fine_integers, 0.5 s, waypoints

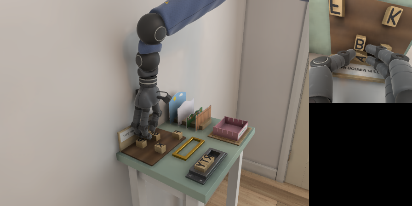R 756 -14 30, 7 1 -100, -24 97 -1, 22, tips 0 -23 175, 15 21 177, -15 24 178. Camera 215 443 409, 69 -63 -36, -69 -72 -5
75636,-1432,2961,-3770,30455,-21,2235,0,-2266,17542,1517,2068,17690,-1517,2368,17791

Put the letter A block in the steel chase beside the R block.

75231,-1451,5835,-3951,30248,26,574,0,-1685,17454,1517,1713,17676,-1517,1623,17593
